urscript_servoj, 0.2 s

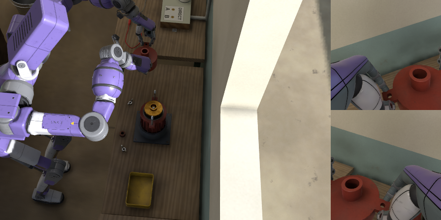R joints 123 7 -73 97 52 -88 92, 542 152 990, 3 34 -94, 100 -2 3, 8, tips 15 32 124, 15 64 125, 6 44 63, -10 42 56. L joints 116 76 -63 108 87 -66 39, 543 291 990, 3 -34 -94, -100 -1 -3, 8, tips 15 -31 124, 16 -63 125, 6 -45 63, -10 -43 56. Torso joints 308. Base. Camera 660 -949 2404, -1 54 -84, 100 7 4
servoj([2.1545, 0.1217, -1.2679, 1.6867, 0.9141, -1.5311, 1.6040]) # right
rq_move(235) # right
set_thumb([0.015, 0.032, 0.124]) # right
set_index([0.015, 0.064, 0.125]) # right
set_middle([0.006, 0.044, 0.063]) # right
set_ring([-0.010, 0.042, 0.056]) # right
servoj([2.0169, 1.3332, -1.0974, 1.8909, 1.5237, -1.1533, 0.6832]) # left
rq_move(234) # left
set_thumb([0.015, -0.031, 0.124]) # left
set_index([0.016, -0.063, 0.125]) # left
set_middle([0.006, -0.045, 0.063]) # left
set_ring([-0.010, -0.043, 0.056]) # left
set_torso([0.308])
set_base([0.000, 0.000, 0.0000])

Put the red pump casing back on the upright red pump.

servoj([2.2137, 0.1699, -1.2018, 1.6817, 0.9955, -1.5665, 1.5414]) # right
rq_move(255) # right
set_thumb([0.020, 0.065, 0.108]) # right
set_index([0.022, 0.032, 0.110]) # right
set_middle([0.006, 0.045, 0.063]) # right
servoj([2.1127, 1.2368, -1.0655, 1.8570, 1.5200, -1.2822, 0.7439]) # left
rq_move(255) # left
set_thumb([0.020, -0.064, 0.109]) # left
set_index([0.021, -0.031, 0.110]) # left
set_torso([0.309])
set_base([0.000, 0.000, 0.0002])
